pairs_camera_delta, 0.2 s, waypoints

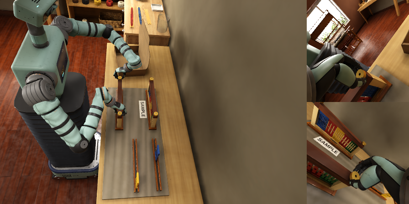R -210 69 1286, -14 61 78, 99 15 5, 20, tips 13 23 104, 20 55 105, 5 56 105. L -238 -175 1472, -15 61 78, 99 15 7, 21, tips 13 -22 104, 20 -56 105, 5 -55 105. Base. Camera 2058, 14 -61 -78

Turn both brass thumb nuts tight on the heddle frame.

R: position x=+0 y=+0 z=-1 rotation rx=+0.1 ry=-0.7 rz=-0.7 grip=-14 thumb thumb_x=+0 thumb_y=+1 thumb_z=+0 middle middle_x=+0 middle_y=+0 middle_z=+0 | L: position x=+0 y=-1 z=+0 rotation rx=+0.4 ry=-0.3 rz=-1.0 grip=-14 thumb thumb_x=+0 thumb_y=-1 thumb_z=+0 middle middle_x=+0 middle_y=+0 middle_z=+0 | base forward=+0 left=+0 turn_left=+0.0
